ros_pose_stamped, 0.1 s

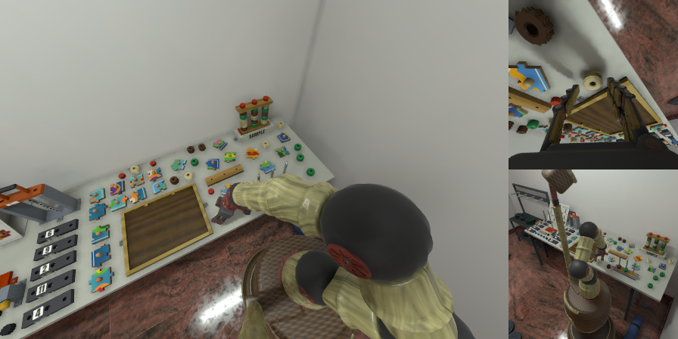R 340 300 53, 15 39 -91, -93 36 1, 60. Base. Head -9 56. Camera 43 182 831, 55 -9 -83, -16 -99 0
pose: {position: {x: 0.3399, y: 0.2996, z: 0.0528}, orientation: {x: -0.552, y: 0.806, z: 0.123, w: 0.174}}
gripper: {position: 0.0604}
base: {forward: 0.0000, left: 0.0000, turn_left: 0.000}
head: {pan: -0.159, tilt: 0.977}

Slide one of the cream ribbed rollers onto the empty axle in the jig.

pose: {position: {x: 0.3396, y: 0.2997, z: 0.0342}, orientation: {x: -0.552, y: 0.807, z: 0.123, w: 0.174}}
gripper: {position: 0.0344}
base: {forward: 0.0000, left: 0.0001, turn_left: 0.000}
